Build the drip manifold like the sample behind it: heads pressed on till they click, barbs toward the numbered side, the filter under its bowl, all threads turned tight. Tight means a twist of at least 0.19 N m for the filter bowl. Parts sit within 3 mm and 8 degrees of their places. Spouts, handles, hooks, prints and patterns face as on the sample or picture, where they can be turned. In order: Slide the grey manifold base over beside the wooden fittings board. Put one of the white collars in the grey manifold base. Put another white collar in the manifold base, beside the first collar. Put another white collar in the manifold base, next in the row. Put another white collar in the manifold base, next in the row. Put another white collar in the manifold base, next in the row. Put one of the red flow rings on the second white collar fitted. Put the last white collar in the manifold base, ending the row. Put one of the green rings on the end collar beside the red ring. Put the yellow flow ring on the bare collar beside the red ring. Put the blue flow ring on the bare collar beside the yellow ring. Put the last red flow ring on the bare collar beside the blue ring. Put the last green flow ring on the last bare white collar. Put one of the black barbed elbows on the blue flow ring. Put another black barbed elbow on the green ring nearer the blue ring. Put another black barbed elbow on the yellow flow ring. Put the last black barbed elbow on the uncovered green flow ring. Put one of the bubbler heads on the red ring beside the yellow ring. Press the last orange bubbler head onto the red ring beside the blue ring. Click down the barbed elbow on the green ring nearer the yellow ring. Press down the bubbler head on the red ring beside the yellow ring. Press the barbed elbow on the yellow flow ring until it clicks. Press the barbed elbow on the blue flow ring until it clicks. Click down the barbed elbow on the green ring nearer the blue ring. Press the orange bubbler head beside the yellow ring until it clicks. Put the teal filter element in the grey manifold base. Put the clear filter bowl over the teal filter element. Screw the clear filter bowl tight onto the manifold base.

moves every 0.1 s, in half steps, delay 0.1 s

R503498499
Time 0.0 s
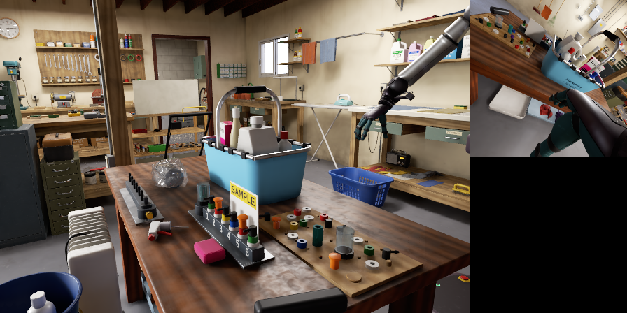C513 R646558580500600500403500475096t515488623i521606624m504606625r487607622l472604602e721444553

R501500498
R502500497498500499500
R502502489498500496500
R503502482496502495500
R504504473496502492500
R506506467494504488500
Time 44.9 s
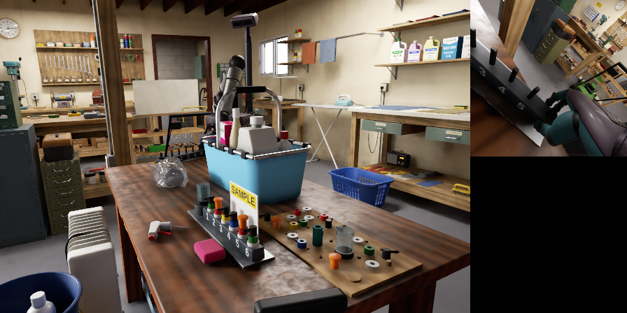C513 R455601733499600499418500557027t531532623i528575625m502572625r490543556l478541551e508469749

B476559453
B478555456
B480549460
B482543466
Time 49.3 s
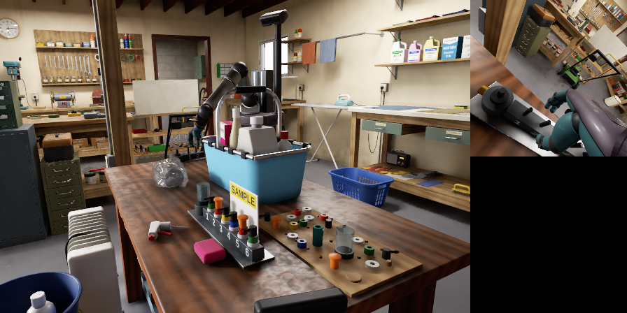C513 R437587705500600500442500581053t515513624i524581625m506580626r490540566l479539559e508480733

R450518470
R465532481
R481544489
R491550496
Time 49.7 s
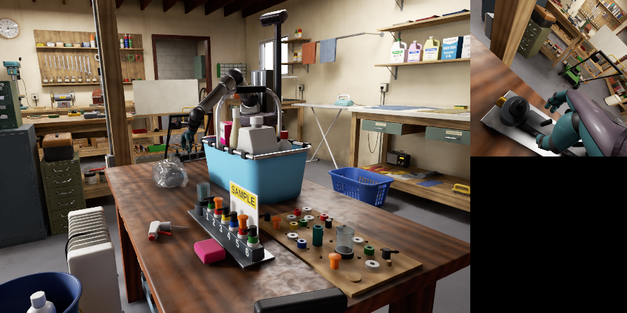C513 R428591700500600500443500582053t515513624i524581625m506580626r490540566l479539559e500490730

R497546501
R499538502
R501526503
hold
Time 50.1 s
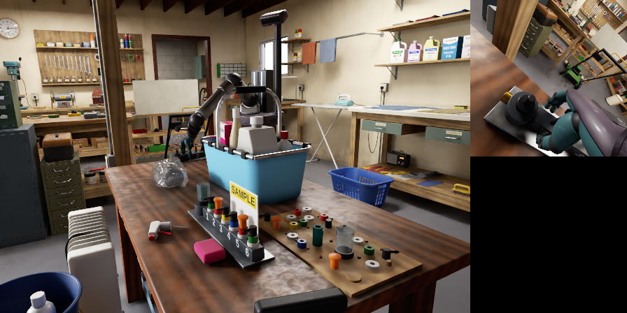C513 R428599699500600500443500582053t515513624i524581625m506580626r490540566l479539559e498496729

R501506503
hold
hold
hold
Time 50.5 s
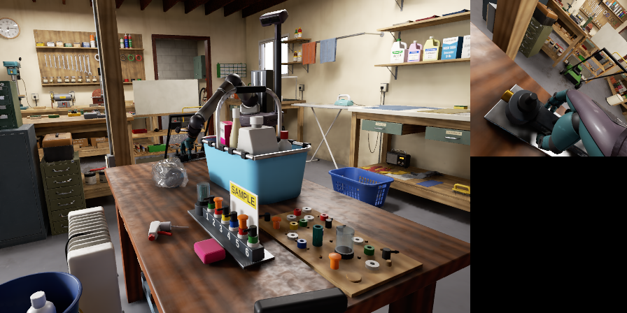C513 R428600699500600500443500582053t515513624i524581625m506580626r490540566l479539559e498497728

Rt500505500i500495500m500495500
R500498500
Rt500505500i500495500m500494500
Rt500504500i500495500m500494500
Rt500504500i500494500m500494500
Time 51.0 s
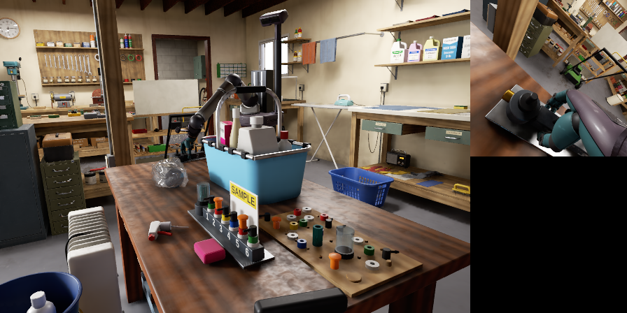C513 R428600699500600500443500582043t515518624i524576626m506575626r490540566l479539559e498497728

Rt500504500i500494500m500494500
Rt500504500i500494500m500500499
Rt500504500i499500500
R503498499500498500500t501511498i499494499m500492498
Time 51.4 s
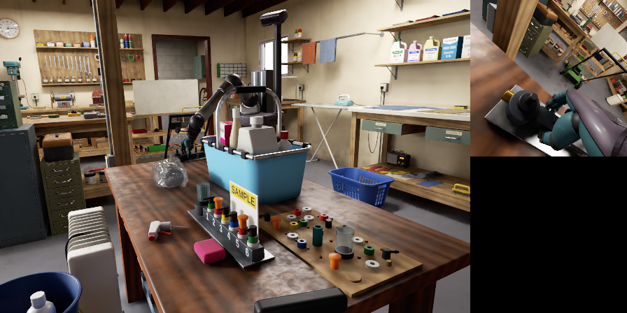C513 R428600699500600500443500582034t515522625i524570626m506571626r490540566l479539559e498497728

R504498498t503534488i497481494m499480493r500500498l500500498
R507500493500494500500t506551472i496469487m499471486r500500497l501500497
R512498482498490499500t508554466i496466485m499468483r500500497
R523498467498484499500r500500497l501501497
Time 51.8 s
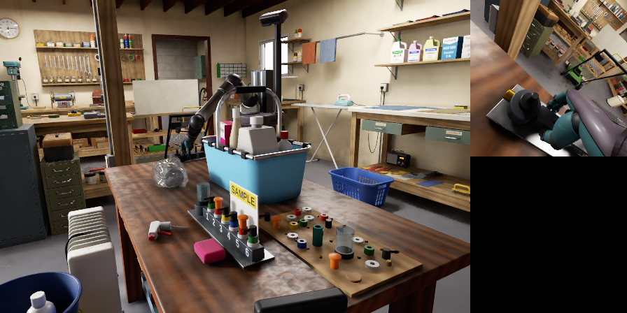C513 R428600698499600500441499581029t514526624i520570625m503570625r490540564l479539557e499497728

R535498449498480499500t509552468r500500497
R544498429498474499500t507550469i498463485r500500497l500501498
R553498413497468498500t508551467i498465486r500500497l500500498
R562498409497464498500
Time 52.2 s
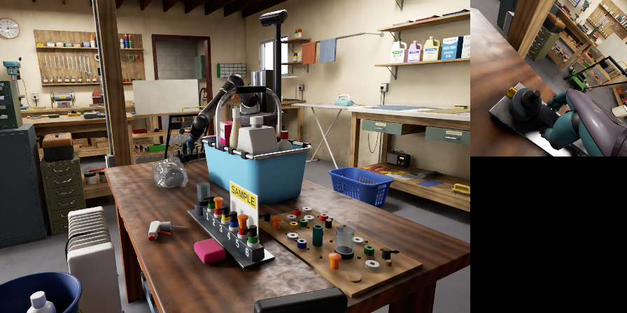C513 R432600693499600502433498574029t516529623i522573626m504572626r490540560l479540554e501498727

R571498411496462499500t508550467r500501497l500501498
R581498418496462499500
R589498428494462498500
R596498438495460497500t507549468r499501499l500501499
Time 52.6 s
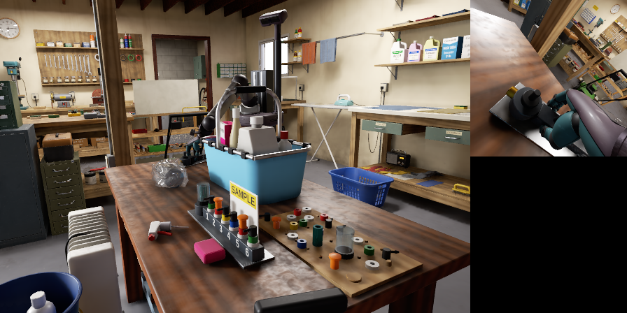C513 R442600681499600502419498559029t516530623i522574626m505573626r490541557l478541552e508499725

R603498449495462497500
R608498467498464496500e559466506
R611498484498468496500i497463485r500502499e560460512
R611498501498470496500e562456516
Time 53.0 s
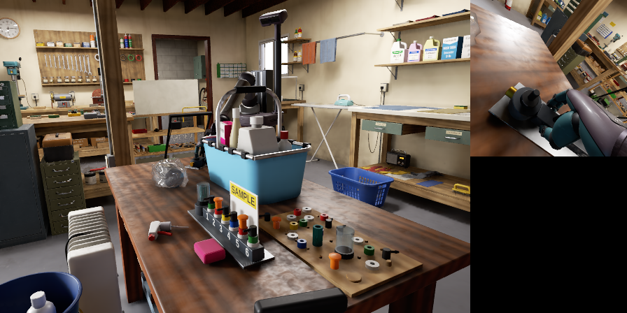C513 R456600673498600501408498540029t517530623i523574626m505573626r490542556l478542551e518495725

R610498513498472496500e565456518
R611498523499472497500e566458521
R609498529501472498500
R607498532502472497500
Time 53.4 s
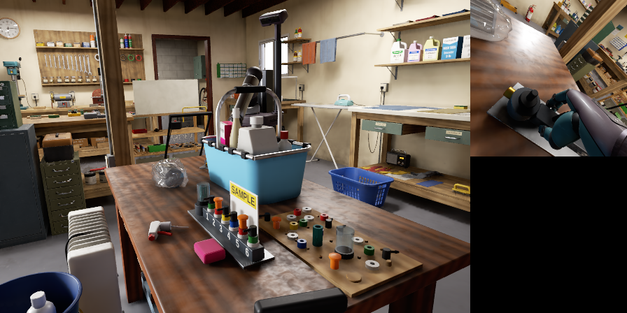C513 R473600674499600499403499523029t518529623i525573626m506573626r490543556l478542551e529488727

R604498536502470497500
R604498533501470496500
R602498532501468498500
R605500524501466498500
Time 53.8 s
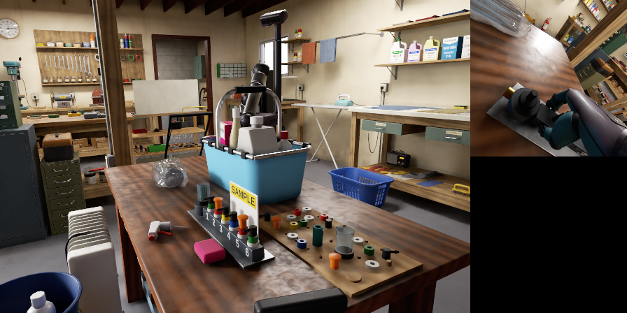C513 R487600677499600499400499507029t518529623i525573626m506573626r490543556l478542551e540482732

R605498517501464498500
R605498507502466497500
R604498497501466496500
R600498486499470497500
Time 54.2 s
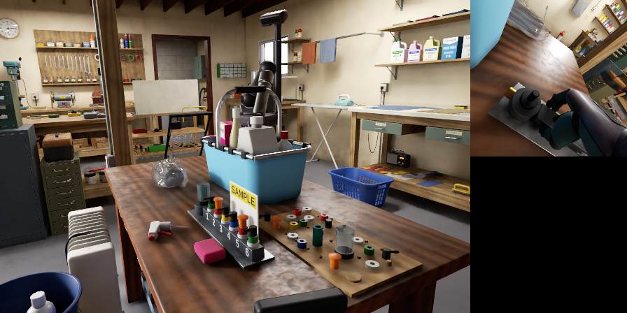C513 R504600680498600500401498485029t516530623i524573626m505573626r490543556l478542551e550479737

R595498478498474496500
R583498472498478496500
R568498472499482494500
R551498475
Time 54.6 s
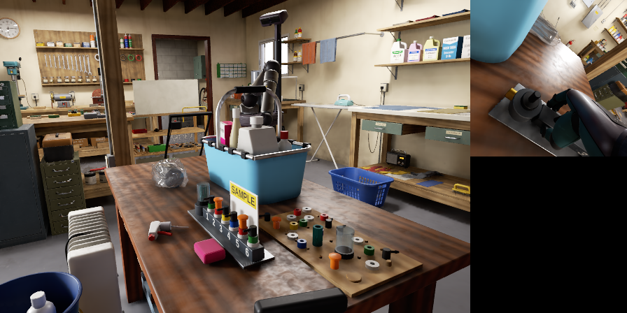C513 R515600679498600501404498472029t514530623i523573626m504573626r490543556l478542551e557479740

R541498480
R530498482496494495500
R525498485
hold
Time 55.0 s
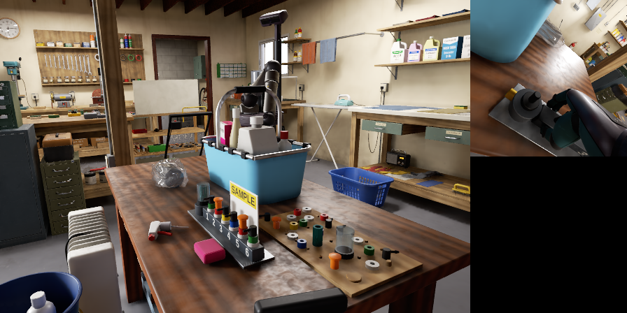C513 R519600677498600501405498470029t514529623i523573626m504573626r490543556l478542551e558479740

hold
hold
hold
R515498489
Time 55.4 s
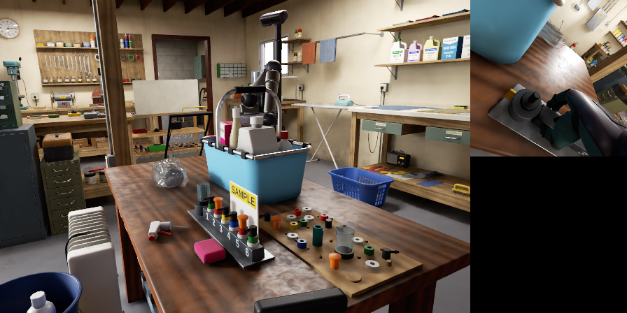C513 R520600676498600500405499469029t514529623i523573626m505573626r490543556l478542551e558479740

R516498487499494497500
R523498477499492497500
R529498464498488496500
R541498448498484496500e491510489
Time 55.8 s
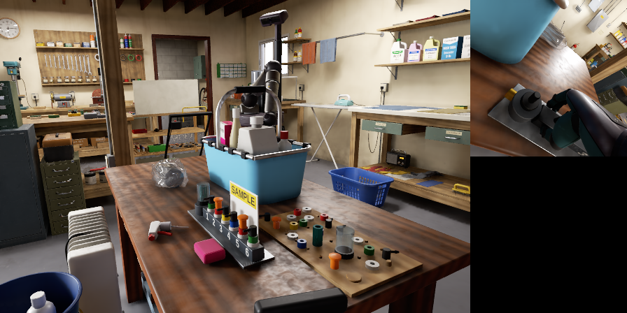C513 R521600675498600501405499467029t514529623i523572626m504572626r490543556l478542551e558479740

R554498433498480496500e490514486
R563498419496478495500
R564498418496476495500
R564498418496476495500
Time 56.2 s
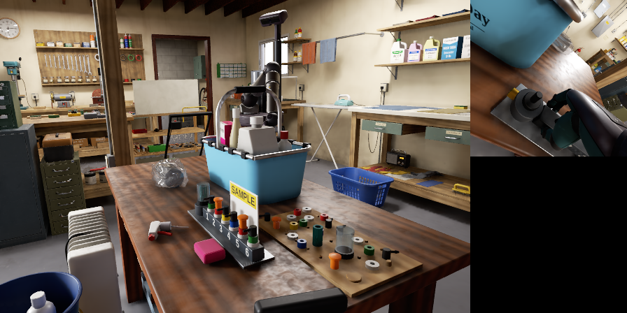C513 R526600668498600501408499461029t513528623i523573626m504572626r490543556l478542551e557481738

R558498426498478496500
R549496436498482496500
R539496451498486496500
R528498466
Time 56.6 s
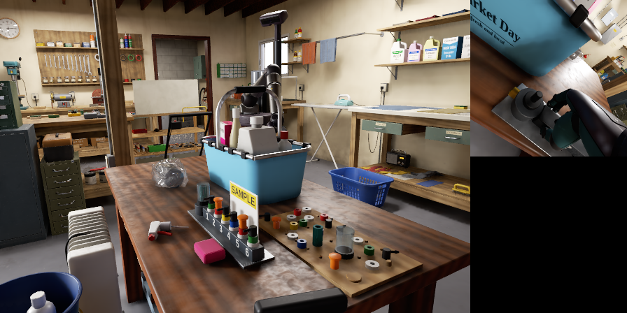C513 R532600660498600501412499453029t513528623i522573626m504571626r490543555l478542551e557485736

hold
hold
hold
hold
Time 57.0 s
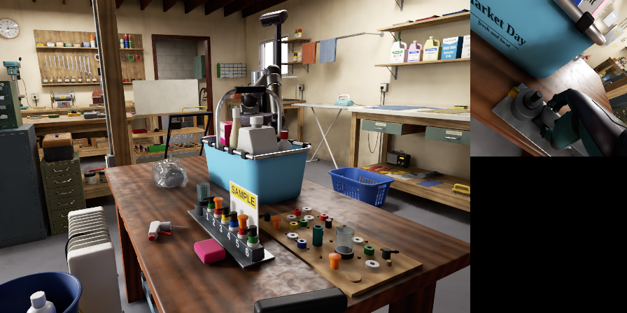C513 R534600658499600501412499452029t514528623i522572626m504571626r490543555l478542551e557486735

hold
B500503499
B500512496
B500525491
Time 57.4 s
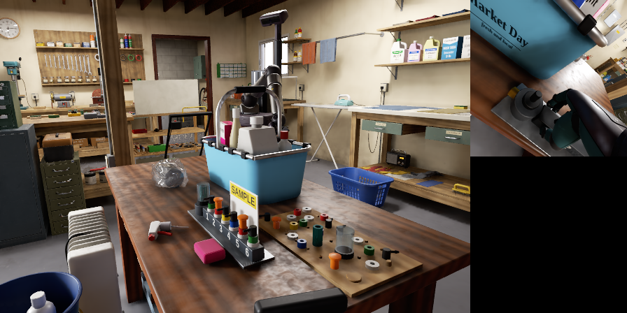C513 R535600657499600501412499452029t514528623i523572626m504571626r490543556l478542551e557486735

B501538487
B502548484
B502554483
B502555482
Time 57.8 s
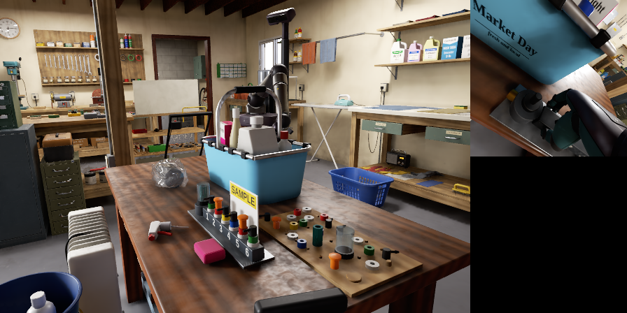C513 R539600647499600501410499456029t511527623i523571625m504570625r490543556l478542551e565486724

B502553482
B501548484
B501539487
B501528491
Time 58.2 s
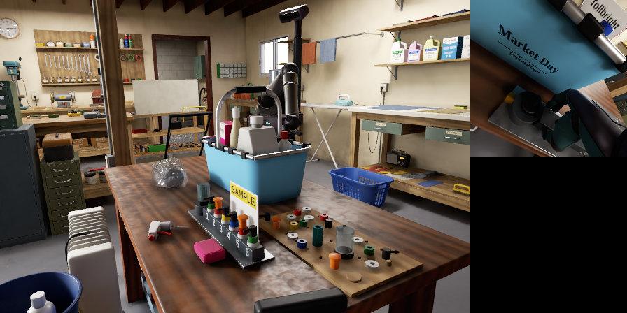C513 R547600632499600500408499461029t510526623i523570625m504570625r490544556l478542551e578485707

B501514495
B501506499
B502507500
B505517499
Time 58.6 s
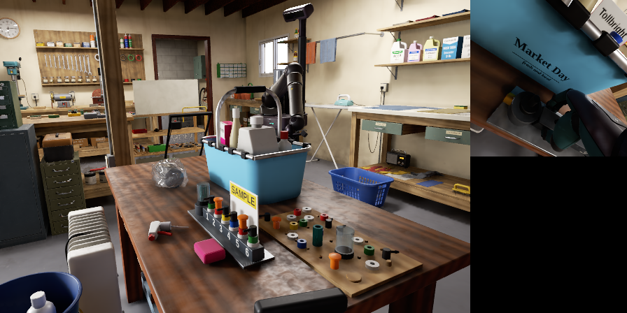C513 R551600625500600500408500460029t510526623i524569625m505570625r490544556l478542551e582485701

B509528499
B512538499
B514546500
B516552500
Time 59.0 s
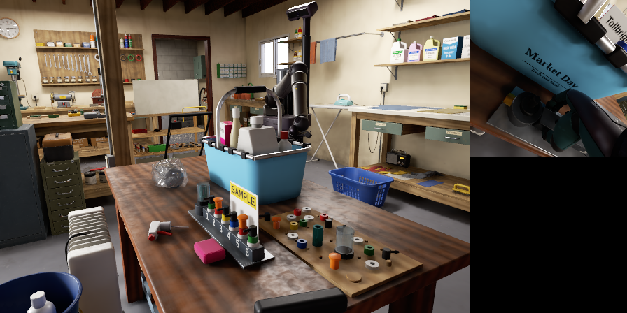C513 R555600616499600500408499462029t509526623i523569625m505570625r490544556l478542551e587485691

B517556500
B518560500
B519561500
B519561500
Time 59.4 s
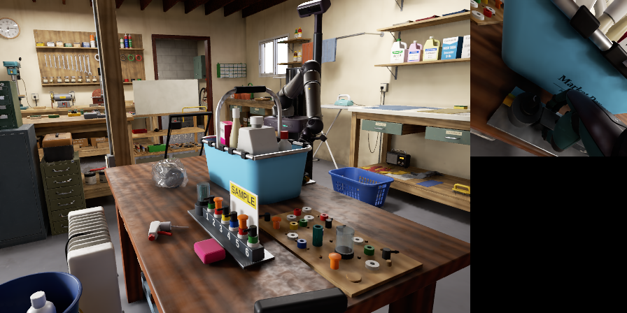C513 R565600595499600500407499462029t509526623i523569625m505570625r489544556l478542551e598485668

B519560500
B518557499
B516552499
B514546500
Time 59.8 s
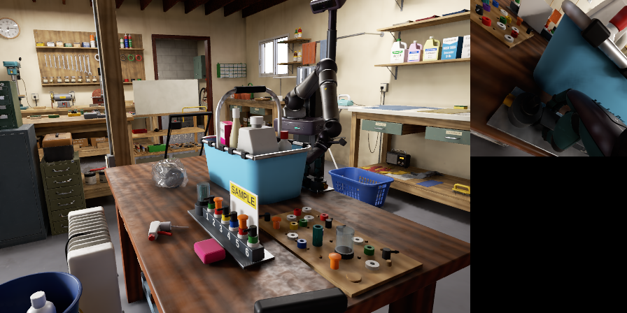C513 R579600567499600500407499462029t508526623i523569625m505570625r489544556l478542551e611485643

B512540500
R523496477 B510532500
R521496480501494498500 B507522500
B504512500
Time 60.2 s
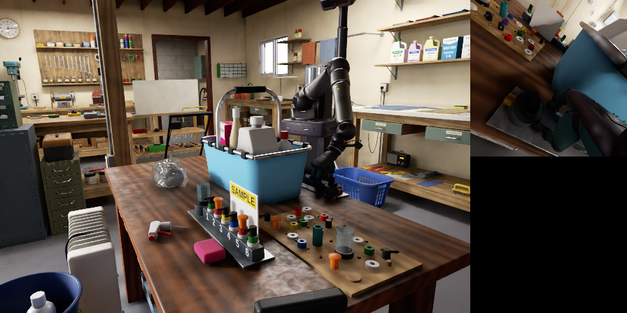C513 R587601551499600500407499462029t509526623i523569625m505570625r490544556l478542551e619485627

hold
hold
hold
hold
